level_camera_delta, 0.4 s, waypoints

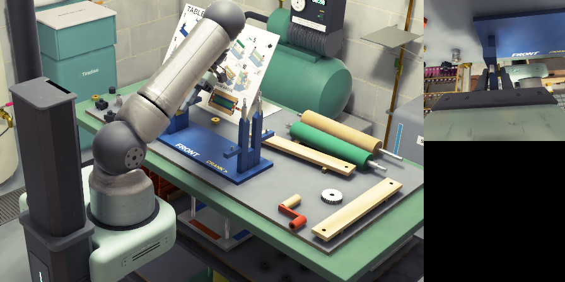R -74 804 1610, -51 71 -49, 70 1 -71, 26. Base. Camera 904, 1 50 87, 100 -2 0

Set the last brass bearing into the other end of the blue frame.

R503497502500500500511 B500500500
